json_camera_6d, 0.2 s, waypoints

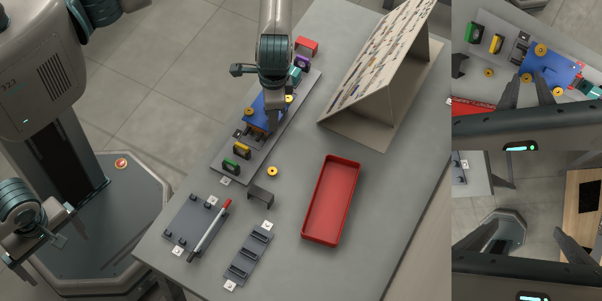R -357 225 1258, 5 51 86, -69 63 -34, 128. L 116 -76 1491, 5 52 85, -4 -85 52, 33. Base. Camera 2198, -5 -51 -86
{"right": {"position": [-0.357, 0.225, 1.258], "rotation": [0.719, 0.577, -0.388, -0.693, 0.635, -0.341], "gripper": 0.128}, "left": {"position": [0.116, -0.076, 1.491], "rotation": [-0.998, 0.063, 0.021, -0.043, -0.854, 0.518], "gripper": 0.033}, "base": [0.000, 0.000, 0.000]}

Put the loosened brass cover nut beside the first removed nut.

{"right": {"position": [-0.357, 0.225, 1.258], "rotation": [0.719, 0.577, -0.388, -0.693, 0.635, -0.341], "gripper": 0.128}, "left": {"position": [0.116, -0.076, 1.491], "rotation": [-0.813, -0.477, 0.334, 0.580, -0.712, 0.396], "gripper": 0.033}, "base": [0.000, 0.000, 0.000]}
